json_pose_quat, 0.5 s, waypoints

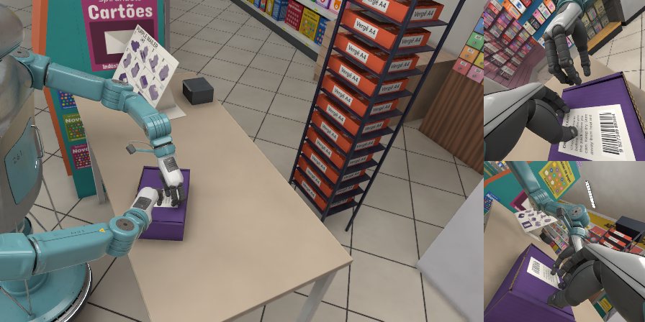R 544 -168 125, 18 50 -85, 28 80 53, 34, tips 14 12 126, 21 62 125, 4 62 125. L 590 -99 92, 2 -2 -100, -54 84 -2, 29, tips 14 -25 125, 21 -69 125, 4 -70 126. Base. Camera 632 -857 897, 16 75 -64, 99 -10 13
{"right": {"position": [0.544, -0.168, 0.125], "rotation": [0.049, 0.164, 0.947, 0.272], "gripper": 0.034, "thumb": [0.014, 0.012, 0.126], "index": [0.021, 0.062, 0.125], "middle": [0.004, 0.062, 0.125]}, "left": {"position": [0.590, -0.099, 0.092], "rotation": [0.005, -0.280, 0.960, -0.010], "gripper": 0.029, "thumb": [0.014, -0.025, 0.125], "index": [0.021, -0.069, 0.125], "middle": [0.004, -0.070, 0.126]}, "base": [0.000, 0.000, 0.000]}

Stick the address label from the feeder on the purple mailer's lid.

{"right": {"position": [0.534, -0.196, 0.141], "rotation": [0.048, 0.163, 0.947, 0.273], "gripper": 0.036, "thumb": [0.015, 0.019, 0.125], "index": [0.021, 0.075, 0.125], "middle": [0.004, 0.075, 0.125]}, "left": {"position": [0.591, -0.098, 0.102], "rotation": [0.004, -0.279, 0.960, -0.009], "gripper": 0.022, "thumb": [0.016, -0.032, 0.123], "index": [0.021, -0.065, 0.124], "middle": [0.004, -0.067, 0.124]}}
